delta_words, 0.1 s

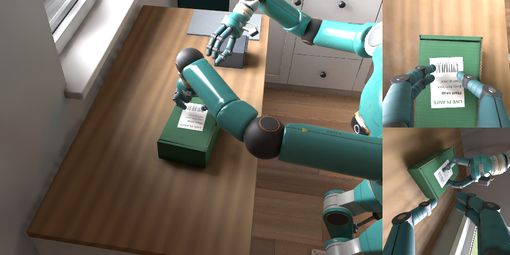R 69 761 1073, -53 58 -62, -38 -81 -44, 35, tips 0 -27 146, 12 26 146, -12 25 147. L 1 848 945, 5 94 35, 96 6 -28, 41, tips 0 29 145, 12 -28 146, -12 -31 148. Base. Camera 951, -1 71 71, 100 1 0

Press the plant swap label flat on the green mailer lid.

R right 0 open 1i500500500m500500500 L right 4 down 4 away 18 ccw 2 close 1t500500500i500500500m500502499 B500500500
